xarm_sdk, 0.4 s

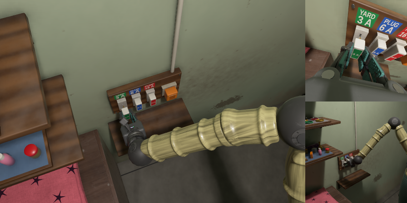R 805 -70 226, 79 -24 -56, -29 -96 0, 25. Base. Camera 427 83 1177, 35 -26 -90, -60 -80 0
arm.set_servo_cartesian([805.0, -70.3, 226.2, -179.9, -55.7, -16.9])
arm.set_gripper_position(191)
base.move(0.0, 0.0, 0.0)

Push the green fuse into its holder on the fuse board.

arm.set_servo_cartesian([809.4, -71.4, 226.5, -180.0, -56.0, -16.6])
arm.set_gripper_position(3)
base.move(0.1, 0.0, 0.0)
